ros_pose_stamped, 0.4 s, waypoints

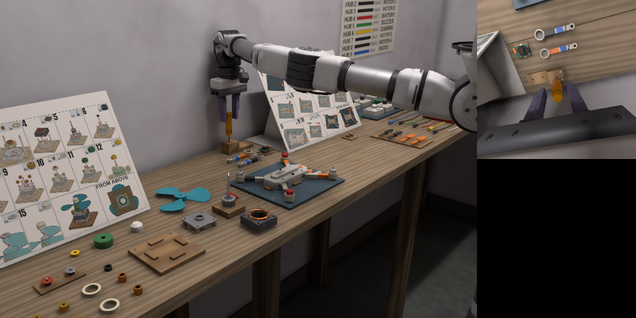R 937 -1 118, -1 1 -100, 1 100 1, 40. Base. Camera -33 947 504, 65 -67 -36, -71 -70 0
pose: {position: {x: 0.9374, y: -0.0013, z: 0.1184}, orientation: {x: -0.006, y: -1.000, z: -0.003, w: 0.003}}
gripper: {position: 0.0396}
base: {forward: 0.0000, left: 0.0000, turn_left: 0.000}

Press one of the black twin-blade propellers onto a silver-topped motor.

pose: {position: {x: 0.8991, y: -0.0319, z: 0.1590}, orientation: {x: 0.088, y: -0.996, z: -0.003, w: 0.003}}
base: {forward: 0.0002, left: -0.0005, turn_left: 0.000}
